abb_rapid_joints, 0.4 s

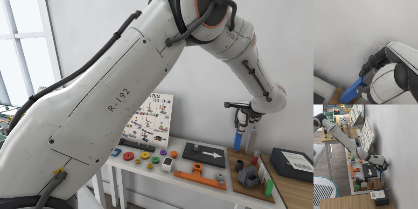R joints 19 38 84 62 35 -102, 826 -122 153, 26 8 -96, 91 30 27, 21, tips 21 45 177, 33 87 178, 9 87 178, -14 58 85, -30 58 77. Torso joints 472. Camera 74 -211 481, 72 62 -31, 65 -76 1
MoveAbsJ [19.1,38.1,84.5,61.9,35.2,-102.4], vmax, fine, tool0;
g_MoveTo 20.9;
Set_thumb [21.4,44.9,176.5];
Set_index [33.3,86.7,178.2];
Set_middle [8.9,87.4,177.7];
Set_ring [-13.6,57.8,84.7];
Set_little [-30.3,57.8,76.6];
Set_torso [472.0];

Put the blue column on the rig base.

MoveAbsJ [16.1,27.0,95.7,63.4,32.4,-100.5], vmax, fine, tool0;
g_MoveTo 5.9;
Set_thumb [24.5,76.3,165.5];
Set_index [31.2,70.8,173.1];
Set_middle [8.2,73.6,171.8];
Set_ring [-14.7,58.8,80.7];
Set_little [-30.3,58.8,73.6];
